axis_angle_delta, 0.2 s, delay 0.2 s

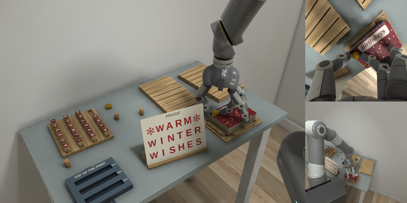R 277 -328 67, 0 0 -100, -99 14 0, 26, tips 0 -26 175, 30 96 175, 0 23 177, -30 98 175. Base. Camera 445 464 692, 5 -80 -60, -100 -4 -2

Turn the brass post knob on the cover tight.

position: 0.0 -0.1 0.1; rotation: 0.00 0.00 1.00 43.2; gripper: 2.9; thumb: 0.0 -0.1 0.0; index: 0.0 2.4 -1.5; middle: 0.0 0.2 0.1; ring: 0.0 2.2 -1.3
base: 0.0 0.0 0.0
